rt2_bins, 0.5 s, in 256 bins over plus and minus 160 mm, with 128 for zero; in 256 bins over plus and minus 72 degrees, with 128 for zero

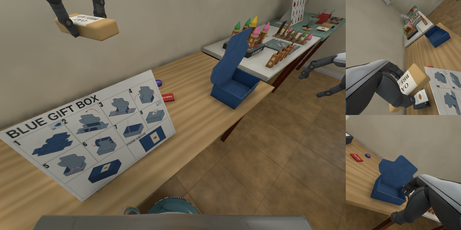R 483 -455 1063, 25 8 -97, 92 29 26, 60, tips 15 9 124, 21 84 125, 4 84 125. L 484 191 1221, 8 11 -99, -91 42 -3, 52, tips 15 -13 124, 21 -80 125, 4 -81 125. Base. Head 0 52. Camera 166 1 1301, 62 0 -78, 0 -100 0

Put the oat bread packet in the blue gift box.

0 128 128 128 128 128 128 96 128 128 128 128 128 128 128 128 128 128 128 128 128 128 128 156 128 128 128 128 128 128 128 128 128 166 21 141 128 128
